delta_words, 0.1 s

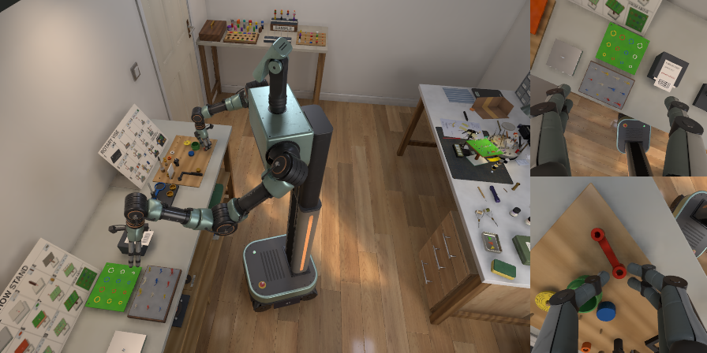R -369 1345 1429, 2 100 -3, 69 -4 -72, 24, tips 0 -21 146, 12 20 146, -12 20 147. L -483 1060 590, -29 96 -7, -24 0 97, 126, tips 0 75 145, 12 -74 147, -12 -74 147. Base. Camera 1384, 0 75 66, 100 0 0

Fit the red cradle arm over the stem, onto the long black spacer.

R down 13 near 1 tipaway 0 close 1t500500500i500500500m500500500 L right 0 B500500500
